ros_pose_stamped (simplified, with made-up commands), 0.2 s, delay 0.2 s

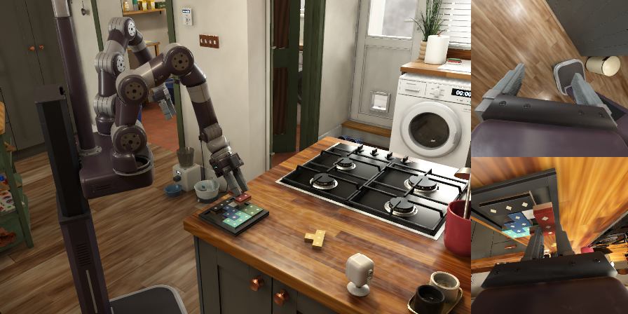R 385 -331 72, 24 -54 -81, 92 38 1, 26. L 348 375 140, 25 -25 -93, -43 -89 12, 94. Base. Camera -113 -1447 754, 36 84 -42, 91 -41 -3
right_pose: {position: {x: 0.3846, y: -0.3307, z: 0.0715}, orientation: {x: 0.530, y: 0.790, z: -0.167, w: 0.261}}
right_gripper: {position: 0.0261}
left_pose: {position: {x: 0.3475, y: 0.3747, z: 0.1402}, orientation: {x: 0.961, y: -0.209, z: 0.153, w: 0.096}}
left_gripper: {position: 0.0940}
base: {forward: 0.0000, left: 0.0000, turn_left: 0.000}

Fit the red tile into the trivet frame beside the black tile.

right_pose: {position: {x: 0.3840, y: -0.3290, z: 0.0668}, orientation: {x: 0.529, y: 0.791, z: -0.165, w: 0.260}}
right_gripper: {position: 0.0162}
left_pose: {position: {x: 0.3476, y: 0.3744, z: 0.1402}, orientation: {x: 0.961, y: -0.209, z: 0.154, w: 0.096}}
